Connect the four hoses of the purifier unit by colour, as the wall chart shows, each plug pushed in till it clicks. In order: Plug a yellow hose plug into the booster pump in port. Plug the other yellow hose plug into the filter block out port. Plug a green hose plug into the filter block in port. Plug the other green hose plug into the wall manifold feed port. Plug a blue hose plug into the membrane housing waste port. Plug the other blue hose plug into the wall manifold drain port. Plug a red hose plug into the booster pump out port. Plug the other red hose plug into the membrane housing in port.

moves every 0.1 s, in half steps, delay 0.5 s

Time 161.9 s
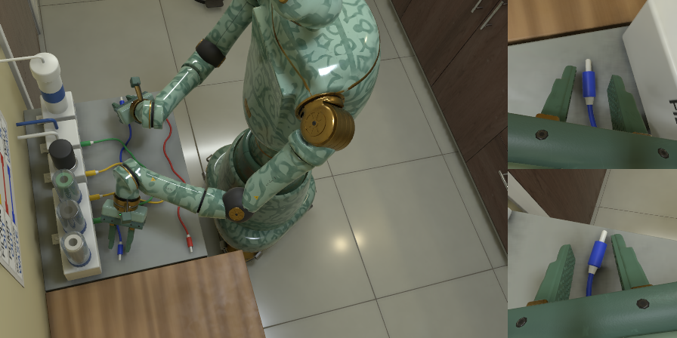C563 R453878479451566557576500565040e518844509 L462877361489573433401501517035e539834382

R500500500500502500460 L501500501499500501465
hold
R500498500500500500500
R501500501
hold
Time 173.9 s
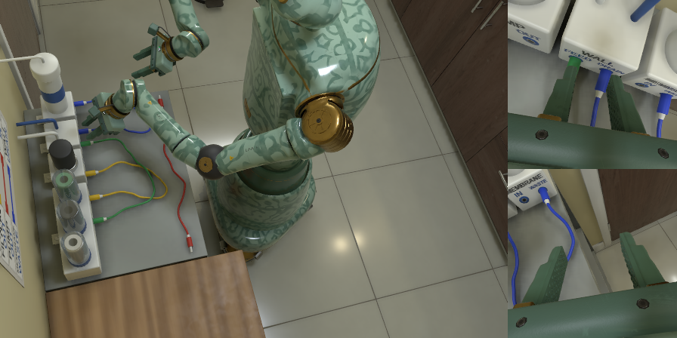C563 R462855497424565499499501600056e483793562 L432866444438577483460488591033e521823406

R522514485500524497500e489516441 L583494419493474499500
R523512484499526499500e486500435 L585496420494474497500
R523512484500526500500e482482426 L585498420494474497500
R522512485501526499500e483470421 L583500419496476499500
R522512485500526497500e484464423 L583502419494476500500
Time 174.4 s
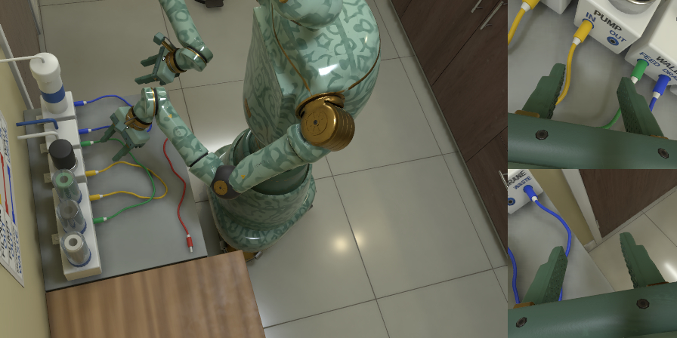C563 R466857493426566514519501598056e481799552 L451863428444576466440491580056e531833398

R522512485500526497500e490464423 L585502417493474499500
R524514486500526497500e497472429 L583504419494474497500
R525514485500526497500 L582504420494472497500
R525514485499526499500 L586508419493470499500
R523516484500524497500 L586510419493468499500
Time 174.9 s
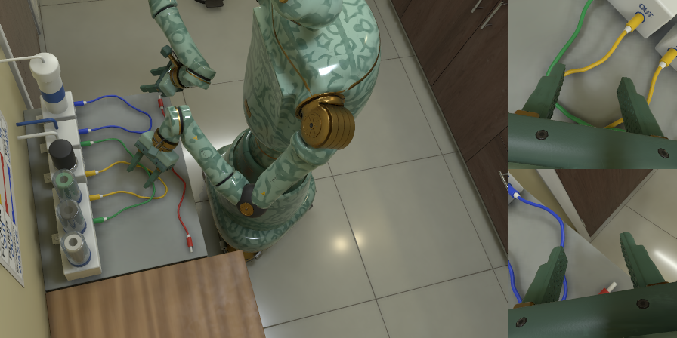C563 R472861489432567530541501591056e477798533 L473862407453575453424494565056e549843390

R523516484500524497500 L579512423493466499500
R523516484500524497500 L571516432491462498500
R522514485499522499500 L557518450491464498500
R518512489499518499500 L534514472494472497500
R512508492499512499500 L517510488496482499500
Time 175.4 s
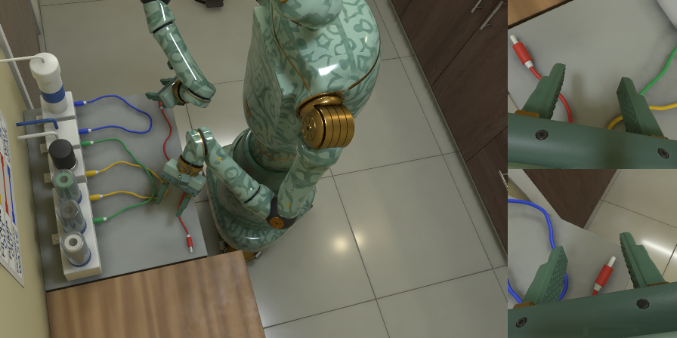C563 R479866485443568546563500578056e477792513 L497864383469573439410498543056e573849383

L506504497497490500500
hold
hold
hold
hold
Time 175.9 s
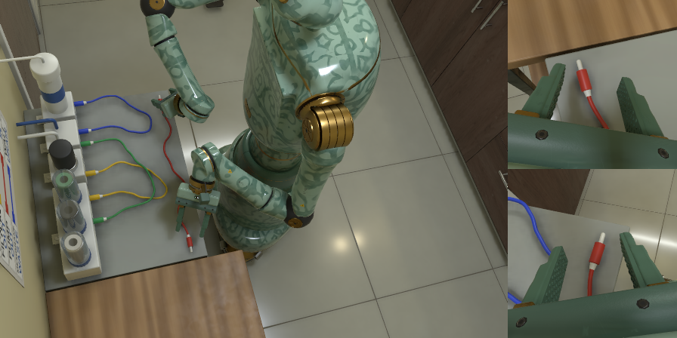C563 R484869481453569555576500565056e479793505 L509868372487569429402500518056e581851388

hold
R500500503
L499500501
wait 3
R488522508500500500484e502528518 L500520489500500500484
R479544514e504550531 L496542480
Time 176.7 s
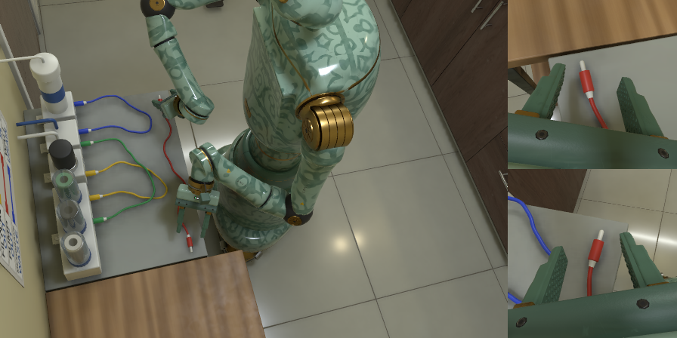C563 R484869481453569555576500565056e479793506 L509868372488569429401500516056e581851389

R482552513 L498548482
R492542506 L500540492
R499528501 L503526497
R501516501 L501516501
hold
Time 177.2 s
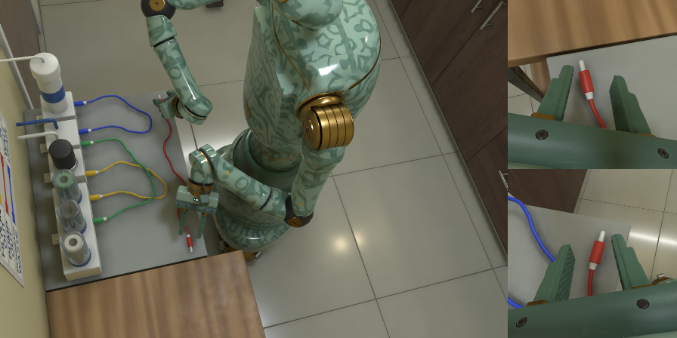C563 R481874483454569555576499565040e479799509 L509873370488569428401500516040e581850385

R500502500 L500502500
hold
R500502500499500499460 L500500500501500499460
L500498500
hold
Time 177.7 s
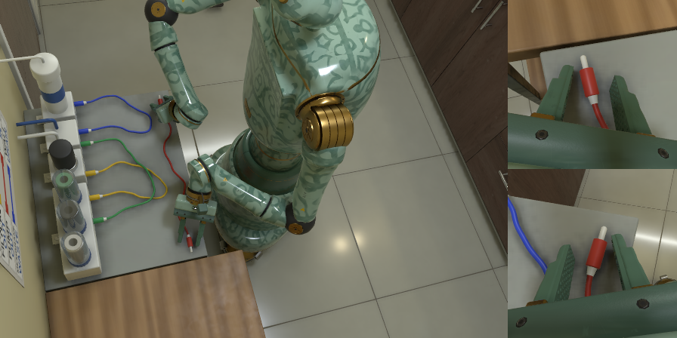C563 R480881483453569555576500565040e481804510 L509879369488569428401500516040e582849381

hold
hold
hold
hold
R494478500500494500500 L496476504499508501500
R487454499500484500500 L488452510499516501500
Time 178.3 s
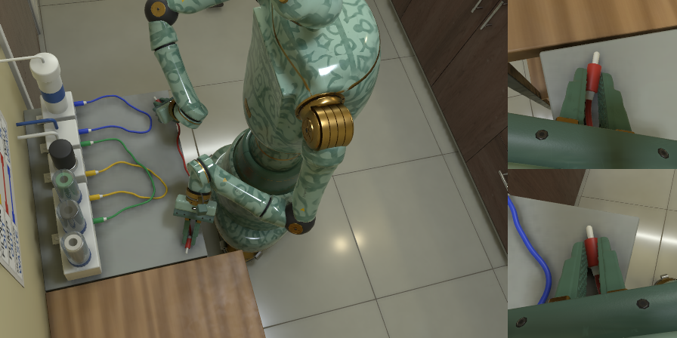C563 R480881483453570555576500565013e481805511 L509879369489569429401501516014e582849381

R477440495500476500500 L477440522500526500500
R468440490501470499500 L463442534500532500500
R458446486501466499500e487478537 L449448546500534500500
R450452484500464500500e491492548 L439454558500536500500
R444462484499464501500 L430462566501536501500
R440470480499464501500 L428470572501536501500
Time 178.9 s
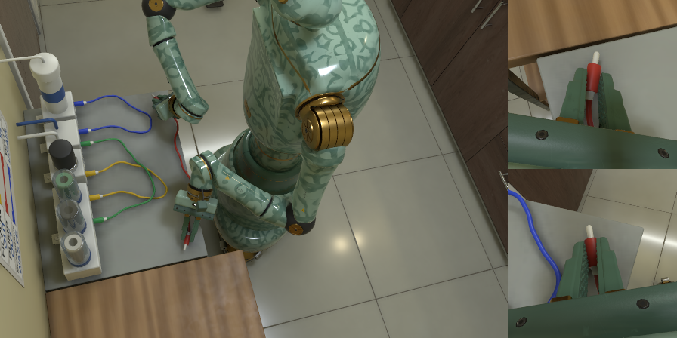C563 R477873483448570549569500573012e478798513 L506871372481569431404500527014e581848380

R437480477499464501500 L426478574501534501500
R434486477499464501500 L425484572500534500500e429478500
R433496476499464501500 L422490575500534500500e428472496
R433502476499464501500 L424496577503534500500
R433510476499464501500e498488528 L424502577503536500500
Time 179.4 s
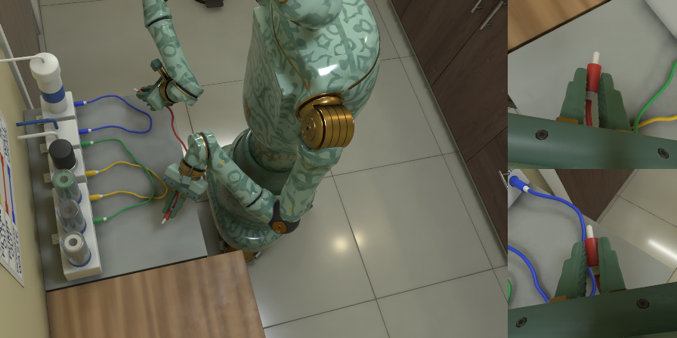C563 R464861478436570531542499591013e476796525 L489860387460569440417501556014e567847381

R437518477497464500500e498484523 L425508572503536500500
R442526477497464500500 L429516568503536500500
R447532478497464500500 L435520565504536501500
R454540482499464499500 L444526555503536503500
R461546483499466499500 L452530543501536501500
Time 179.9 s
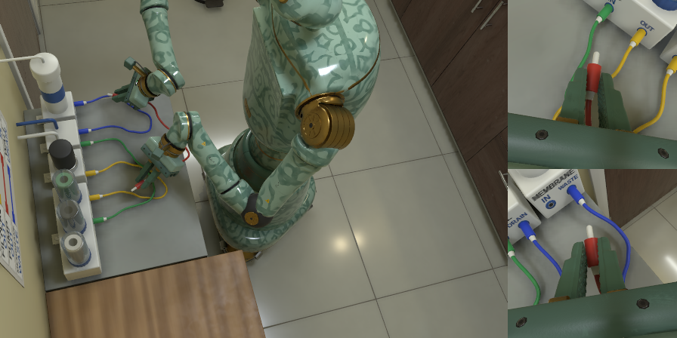C563 R448860473429570511515499599013e477798534 L471858405446570453435501576014e552842382

R474546487497476500500 L467532527503526500500
R484542494497486500500 L479530514503516500500
R493526496 L490520505
hold
hold
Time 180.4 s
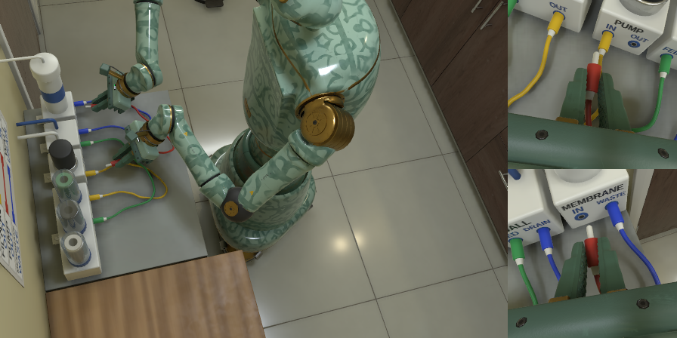C563 R432870467430570486480499598013e477797538 L452864422433570475466501594014e537832382

hold
R501500501
hold
hold
R493500499501498499500
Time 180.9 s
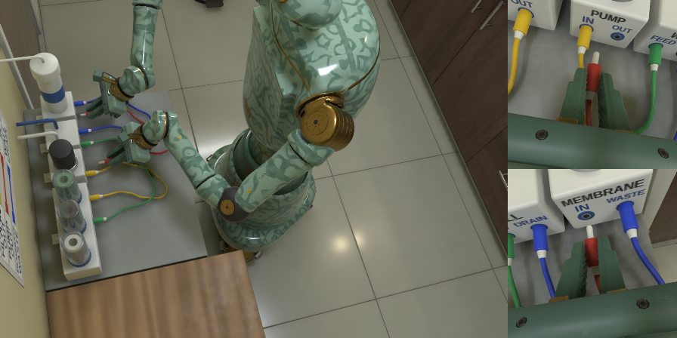C563 R430876466431570481474500596013e478799537 L449868424431570480473500596014e536831381

R486502498501496496500
R484500496
R486498495
R483498495
R479498494
R473496494
R467500494
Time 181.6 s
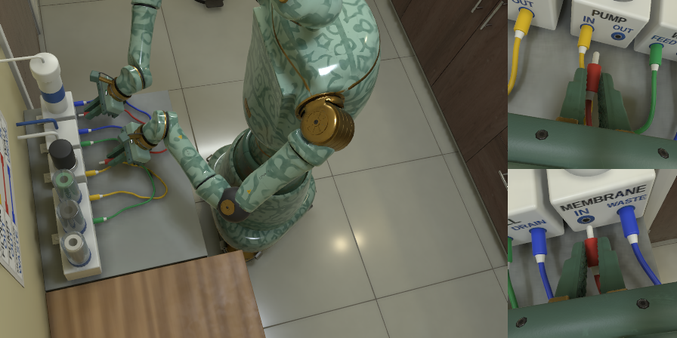C563 R428876465433571480472500596013e477798537 L449868424431570480473500596014e536831381

R474500495
R472500495
hold
hold
hold
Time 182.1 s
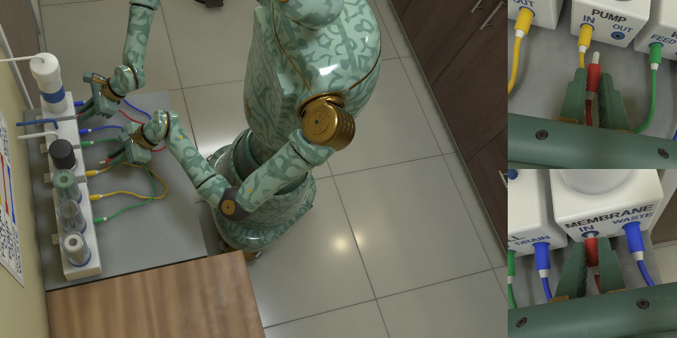C563 R424876464433572480472500596013e477798534 L450868424431570480473500596014e536831381

R489502500
R496504504
R497504503
R497504503500502500520
hold
R499502501500500500500
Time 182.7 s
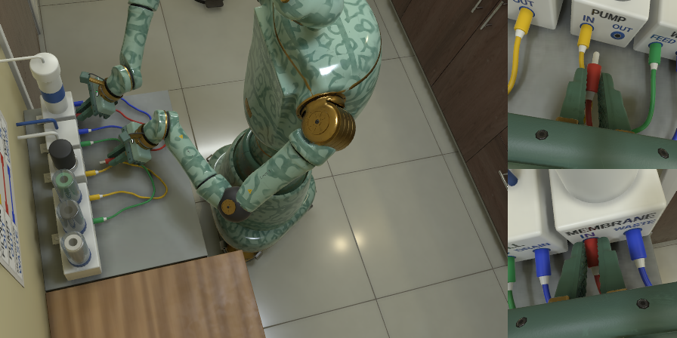C563 R423876464434572480472500596013e477797533 L450868424431570480473500596014e536831381

hold
R500496500 L499498501
R504480501e494482503 L488492510
R510458504 L474490517
R526444522500502503500 L464506518
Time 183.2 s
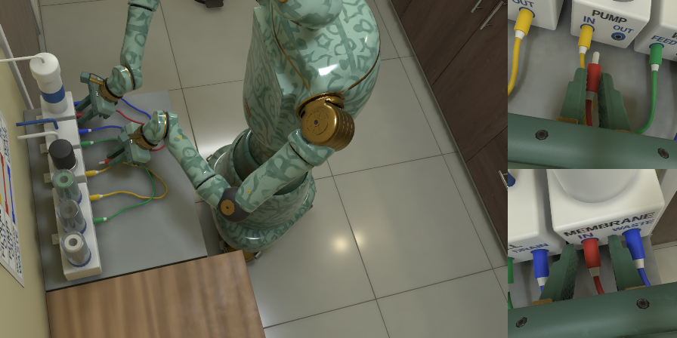C563 R423876464433571480472500596033e477798534 L449868424431570480473500596014e536831381

R545438536499504504500 L462526517501502499500
R554444550499506504500 L475534512
R557452556500506503500 L487530505
R560458561502504504500 L496518502
R561464564502504504500
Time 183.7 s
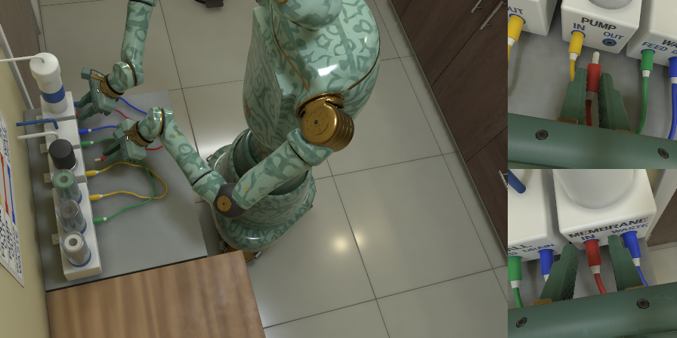C563 R425869466432571480472500596033e476793538 L444868426432570480472500596014e532829385

R561468567500504503500 L501500501
R559472568500504503500
R561478570499506504500
R559486568499506504500e535498557
R546498553500506506500
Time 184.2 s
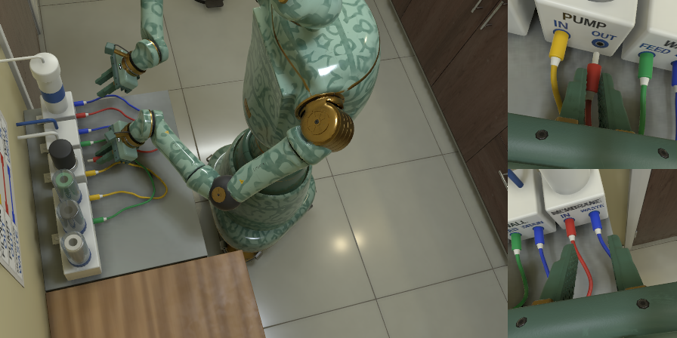C563 R439857479429568482476500597033e478788552 L440874428432570481473500596014e530829389

R531508537502506504500
R515510519
R505504507
hold
hold
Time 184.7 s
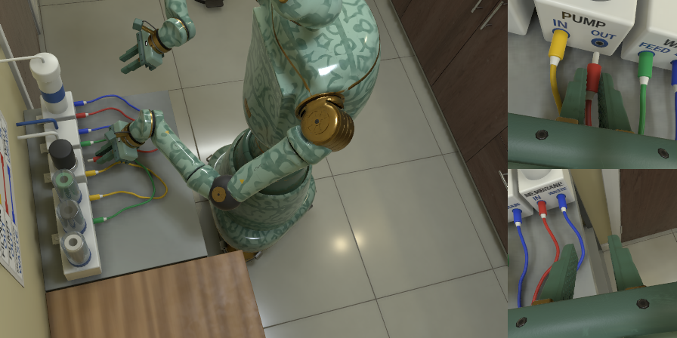C563 R455851497426565485480500598033e488787572 L440874428432570481474500596014e530829389

L496498499
L490500499501500499500
L486500498
L484498496
L483498495
L480498495
